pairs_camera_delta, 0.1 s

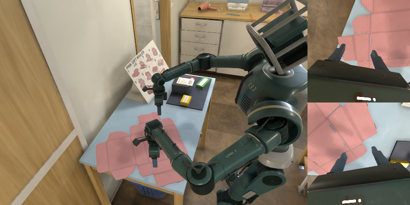R 36 36 1352, 6 76 65, 7 -65 76, 75. L 10 266 1090, 5 77 64, 7 -64 76, 78. Base. Camera 1019, -6 -76 -65

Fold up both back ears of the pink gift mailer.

R: position x=-2 y=+30 z=+8 rotation rx=+0.0 ry=+0.1 rz=-0.1 grip=-36 | L: position x=+0 y=+15 z=+25 rotation rx=-0.1 ry=+0.7 rz=-0.1 grip=-36 | base forward=+0 left=+0 turn_left=+0.0
